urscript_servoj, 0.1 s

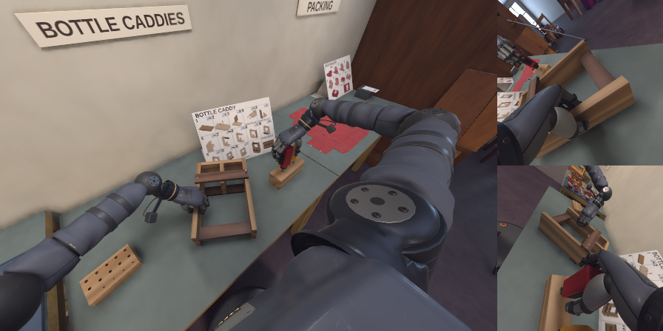R joints 65 90 -82 80 135 -72 -92, 400 -510 179, -2 6 -100, 35 94 5, 78, tips 14 0 124, 21 93 125, 4 94 125, -12 94 121, -27 94 108. L joints 67 6 -88 66 104 -63 -74, 477 -101 74, 4 -3 -100, 53 85 0, 13, tips 15 -32 124, 21 -59 125, 4 -60 126, -13 -60 121, -27 -59 109. Torso joints 761. Base. Head -40 47. Camera 111 -52 672, 52 -44 -73, -64 -76 0
servoj([1.1338, 1.5644, -1.4251, 1.4025, 2.3501, -1.2652, -1.5973]) # right
rq_move(47) # right
set_thumb([0.014, 0.000, 0.124]) # right
set_index([0.021, 0.093, 0.125]) # right
set_middle([0.004, 0.094, 0.125]) # right
set_ring([-0.012, 0.094, 0.121]) # right
set_little([-0.027, 0.094, 0.108]) # right
servoj([1.1660, 0.1108, -1.5435, 1.1500, 1.8138, -1.0908, -1.2880]) # left
rq_move(220) # left
set_thumb([0.015, -0.032, 0.124]) # left
set_index([0.021, -0.059, 0.125]) # left
set_middle([0.004, -0.060, 0.126]) # left
set_ring([-0.013, -0.060, 0.121]) # left
set_little([-0.027, -0.059, 0.109]) # left
set_torso([0.761])
set_base([0.000, 0.000, 0.0000])
set_head([-0.7009, 0.8202])

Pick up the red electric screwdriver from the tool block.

servoj([1.1409, 1.5294, -1.4108, 1.3708, 2.3062, -1.3351, -1.6587]) # right
rq_move(62) # right
set_thumb([0.015, 0.005, 0.124]) # right
set_index([0.021, 0.089, 0.125]) # right
set_middle([0.004, 0.090, 0.125]) # right
set_ring([-0.012, 0.090, 0.121]) # right
set_little([-0.027, 0.091, 0.109]) # right
servoj([1.1661, 0.1106, -1.5432, 1.1494, 1.8140, -1.0891, -1.2847]) # left
rq_move(255) # left
set_thumb([0.017, -0.051, 0.118]) # left
set_index([0.020, -0.050, 0.122]) # left
set_middle([0.004, -0.056, 0.124]) # left
set_ring([-0.012, -0.059, 0.121]) # left
set_little([-0.028, -0.058, 0.109]) # left
set_base([0.000, 0.000, 0.0001])
